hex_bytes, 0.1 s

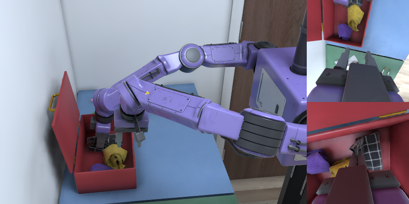R -217 843 946, -22 98 2, -9 -4 99, 7. L -86 677 766, -13 98 18, 99 11 11, 50. Base. Camera 890, -1 57 82, 100 2 0

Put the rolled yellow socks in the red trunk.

7FD7F68087F6801818F287F58087F1800800800782800800800
